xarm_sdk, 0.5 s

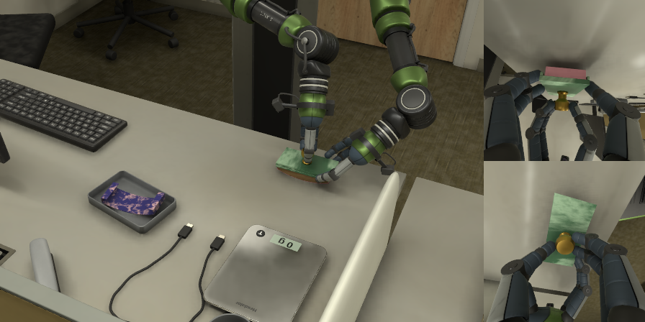R 490 61 67, 0 -1 -100, -100 10 0, 23, tips 0 -21 146, 12 19 147, -12 18 147. L 510 105 36, -29 -63 -72, 91 -42 0, 60, tips 0 39 146, 12 -40 146, -12 -37 146. Base. Camera 1580 -72 907, -78 -1 -62, -1 100 0
right.set_servo_cartesian([490.1, 60.8, 67.2, 180.0, -0.3, -95.5])
right.set_gripper_position(157)
right.move_thumb(0.0, -21.3, 145.8)
right.move_index(11.5, 19.4, 146.9)
right.move_middle(-11.5, 18.5, 146.7)
left.set_servo_cartesian([509.6, 104.8, 35.7, -179.9, 43.8, 65.2])
left.set_gripper_position(406)
left.move_thumb(0.0, 39.0, 145.6)
left.move_index(11.5, -39.5, 146.4)
left.move_middle(-11.5, -37.1, 146.1)
base.move(0.0, 0.0, 0.0)

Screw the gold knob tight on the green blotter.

right.set_servo_cartesian([489.9, 59.6, 66.2, 179.8, -0.3, -130.1])
right.set_gripper_position(22)
right.move_thumb(0.0, 8.1, 130.8)
right.move_index(11.5, -4.1, 136.8)
right.move_middle(-11.5, -4.1, 136.8)
left.set_servo_cartesian([509.5, 104.8, 35.7, -180.1, 43.8, 65.1])
left.set_gripper_position(304)
left.move_thumb(0.0, 34.9, 145.3)
left.move_index(11.5, -35.5, 146.3)
left.move_middle(-11.5, -35.8, 146.1)
base.move(0.0, 0.1, 0.0)
